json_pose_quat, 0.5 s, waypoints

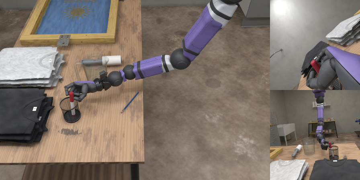R 671 136 967, 51 86 -11, 86 -51 2, 13, tips 18 24 105, 18 71 105, 7 33 77, -8 29 69, -17 31 59. Base. Camera 350 974 1879, 2 -70 -72, -100 0 -3
{"arm": {"position": [0.671, 0.136, 0.967], "rotation": [0.324, -0.643, -0.377, -0.582], "gripper": 0.013, "thumb": [0.018, 0.024, 0.105], "index": [0.018, 0.071, 0.105], "middle": [0.007, 0.033, 0.077], "ring": [-0.008, 0.029, 0.069], "little": [-0.017, 0.031, 0.059]}, "base": [0.000, 0.000, 0.000]}

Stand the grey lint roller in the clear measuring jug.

{"arm": {"position": [0.668, 0.132, 0.976], "gripper": 0.019, "thumb": [0.017, 0.021, 0.105], "index": [0.017, 0.074, 0.105], "middle": [0.006, 0.036, 0.086], "ring": [-0.009, 0.032, 0.076], "little": [-0.018, 0.032, 0.071]}}
